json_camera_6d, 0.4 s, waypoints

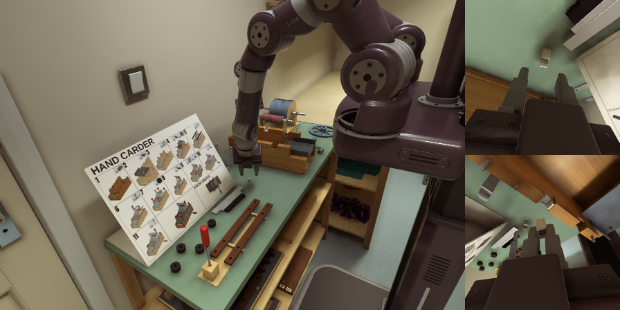R 77 -100 1018, 14 96 25, 93 -21 28, 13. L 61 58 954, 10 62 78, -99 1 12, 42. Base. Camera 581, -7 -87 -48
{"right": {"position": [0.077, -0.100, 1.018], "rotation": [-0.324, -0.193, 0.926, 0.935, -0.214, 0.283], "gripper": 0.013}, "left": {"position": [0.061, 0.058, 0.954], "rotation": [-0.069, 0.785, -0.615, -0.992, 0.010, 0.125], "gripper": 0.042}, "base": [0.000, 0.000, 0.000]}

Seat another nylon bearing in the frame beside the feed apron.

{"right": {"position": [0.178, -0.137, 1.069], "rotation": [-0.695, -0.044, 0.717, 0.670, -0.400, 0.625], "gripper": 0.000}, "left": {"position": [0.061, 0.059, 0.956], "rotation": [-0.073, 0.789, -0.610, -0.992, 0.005, 0.125], "gripper": 0.042}, "base": [0.000, 0.000, 0.000]}
